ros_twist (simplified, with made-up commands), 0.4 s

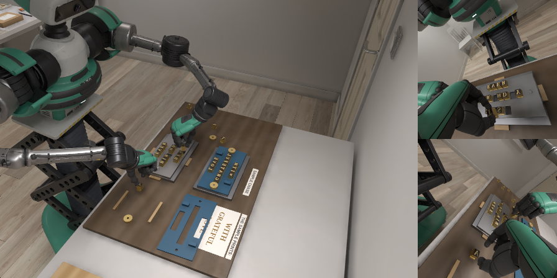R 419 -179 67, 1 0 -100, 1 100 0, 11, tips 15 28 125, 15 65 126, 6 43 74, -10 40 66, -22 40 59. L 488 -2 89, 1 -1 -100, 91 42 1, 3, tips 15 -35 124, 16 -60 126, 7 -45 63, -10 -42 56, -22 -41 51. Base. Camera 859 -797 832, -26 73 -63, 93 36 3

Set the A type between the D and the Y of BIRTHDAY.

right_twist: {linear: {x: 0.000, y: -0.002, z: -0.002}, angular: {x: 0.01, y: 0.00, z: 0.02}}
right_gripper: {position: 0.012}
right_thumb: {thumb_x: 0.000, thumb_y: 0.000, thumb_z: 0.000}
right_index: {index_x: 0.000, index_y: 0.000, index_z: 0.000}
right_middle: {middle_x: 0.000, middle_y: 0.000, middle_z: 0.000}
right_ring: {ring_x: 0.000, ring_y: 0.000, ring_z: 0.000}
right_little: {little_x: 0.000, little_y: 0.000, little_z: 0.000}
left_twist: {linear: {x: -0.105, y: -0.031, z: -0.029}, angular: {x: -0.01, y: 0.00, z: -0.85}}
left_gripper: {position: 0.000}
left_thumb: {thumb_x: 0.003, thumb_y: 0.000, thumb_z: 0.001}
left_index: {index_x: 0.000, index_y: 0.000, index_z: 0.000}
left_middle: {middle_x: 0.000, middle_y: 0.000, middle_z: 0.000}
left_ring: {ring_x: -0.001, ring_y: -0.003, ring_z: -0.003}
left_little: {little_x: 0.000, little_y: 0.000, little_z: 0.000}
cmd_vel: {linear: {x: 0.000, y: 0.000}, angular: {z: 0.000}}
